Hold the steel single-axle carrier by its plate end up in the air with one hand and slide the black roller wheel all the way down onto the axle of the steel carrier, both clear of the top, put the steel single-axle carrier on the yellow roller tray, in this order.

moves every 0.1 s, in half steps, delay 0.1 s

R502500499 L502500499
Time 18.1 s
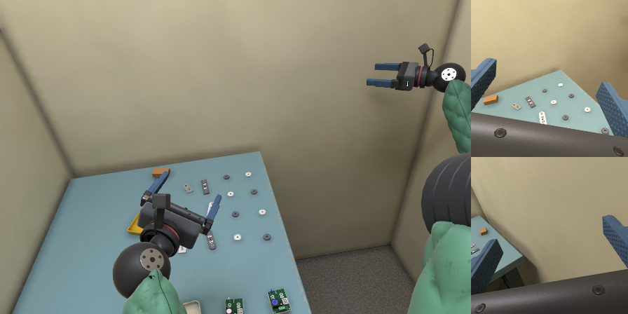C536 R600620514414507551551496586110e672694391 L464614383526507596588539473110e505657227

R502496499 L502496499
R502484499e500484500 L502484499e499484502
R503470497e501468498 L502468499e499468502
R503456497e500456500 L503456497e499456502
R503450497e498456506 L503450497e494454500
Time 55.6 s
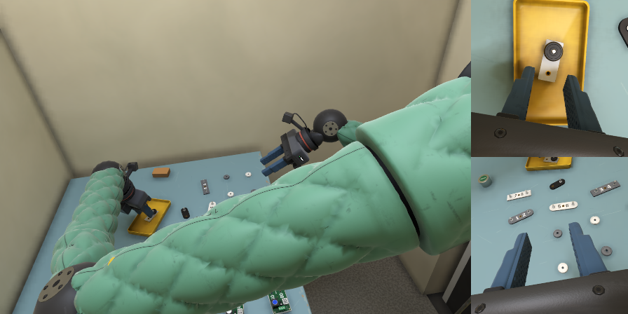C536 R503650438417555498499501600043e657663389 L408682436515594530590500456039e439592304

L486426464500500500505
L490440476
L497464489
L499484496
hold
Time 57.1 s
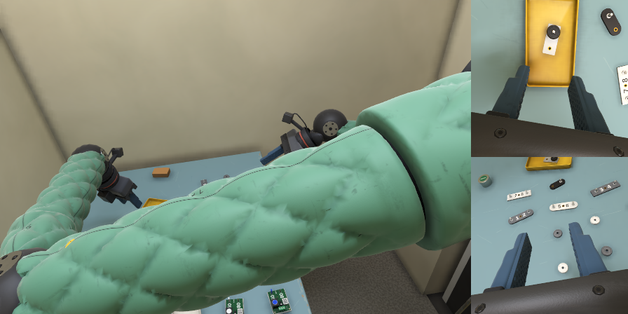C536 R503650438417555498499501600043e657663389 L405667430515594529590500456043e435579299

done
